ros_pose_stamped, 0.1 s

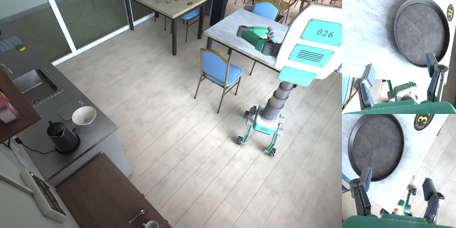R 574 -214 922, 37 37 -85, -7 -90 -42, 100. L 573 222 921, 38 -37 -85, 7 -90 43, 100. Base. Camera -1733 415 2305, 55 26 -80, 41 -91 -1
right_pose: {position: {x: 0.5739, y: -0.2138, z: 0.9220}, orientation: {x: -0.959, y: 0.075, z: -0.177, w: 0.206}}
right_gripper: {position: 0.1002}
left_pose: {position: {x: 0.5734, y: 0.2221, z: 0.9209}, orientation: {x: 0.958, y: 0.076, z: 0.181, w: 0.209}}
left_gripper: {position: 0.0998}
base: {forward: 0.0000, left: 0.0000, turn_left: 0.000}

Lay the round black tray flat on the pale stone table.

finished: true
